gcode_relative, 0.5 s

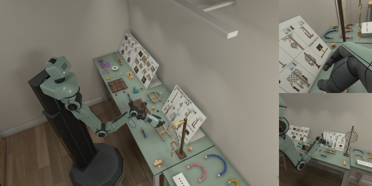R 598 371 124, 30 70 -65, 90 -44 -6, 15, tips 19 32 148, 21 81 150, 8 53 90, -14 48 80. Base. Camera 1050 -619 1519, -39 60 -70, 87 49 -7

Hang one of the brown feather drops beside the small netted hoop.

G91 G1 X-60.7 Y118.9 Z2.0 A-8.1 B3.1 C-0.9 S15.8
